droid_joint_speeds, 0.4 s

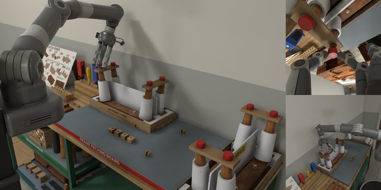R joints -50 65 -54 52 18 121 93, 610 391 1085, -32 14 -94, -56 -83 7, 25, tips 0 -27 176, 30 97 175, 0 21 177, -30 97 175. Torso joints 857. Base. Camera -206 -923 1515, 60 70 -39, 75 -66 0

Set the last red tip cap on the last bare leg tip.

[0.00, 0.01, 0.00, 0.03, 0.02, -0.03, 0.00, 0.94, 0.000, 0.000, 0.000, 0.000, 0.004, 0.000, 0.000, 0.000, 0.000, 0.000, 0.004, 0.000, 0.000, 0.000, 0.000, 0.000]
